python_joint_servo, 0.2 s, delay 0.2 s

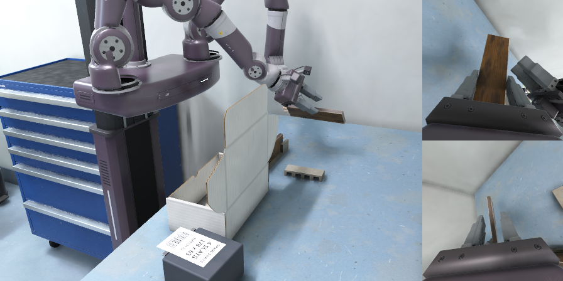R joints -50 12 89 39 22 -16 -143, 442 229 184, 60 55 -58, 5 -75 -66, 35. L joints 52 30 53 101 -81 -62 -128, 382 285 146, 74 -46 -48, 6 -67 74, 62. Torso joints 783. Base. Camera 874 -867 571, -55 73 -40, 81 59 -5
right.servo_j([-0.871, 0.212, 1.546, 0.683, 0.386, -0.273, -2.497])
right.gripper.move(0.035)
left.servo_j([0.907, 0.526, 0.932, 1.769, -1.417, -1.080, -2.241])
left.gripper.move(0.062)
torso.move(0.783)
base.move(0.000, 0.000, 0.000)

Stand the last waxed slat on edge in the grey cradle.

right.servo_j([-0.904, 0.439, 1.361, 0.663, 0.488, -0.321, -2.578])
left.servo_j([0.907, 0.517, 0.932, 1.778, -1.417, -1.082, -2.242])
left.gripper.move(0.048)
torso.move(0.780)
